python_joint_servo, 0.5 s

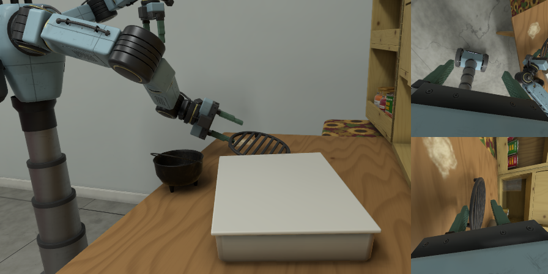R joints 66 64 -105 114 -2 -81 -154, 481 -422 989, 73 -52 -44, 36 -25 90, 50. L joints 108 4 -83 78 -74 102 -103, 420 -44 1269, 0 0 -100, 0 -100 0, 110. Torso joints 407. Camera -91 -1210 1248, 49 83 -27, 85 -53 -7
right.servo_j([1.160, 1.121, -1.835, 1.985, -0.034, -1.405, -2.683])
right.gripper.move(0.050)
left.servo_j([1.881, 0.070, -1.440, 1.366, -1.292, 1.777, -1.796])
left.gripper.move(0.110)
torso.move(0.407)

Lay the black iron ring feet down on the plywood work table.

right.servo_j([1.146, 1.118, -1.831, 1.976, 0.049, -1.355, -2.696])
left.servo_j([1.882, 0.071, -1.439, 1.368, -1.292, 1.777, -1.794])
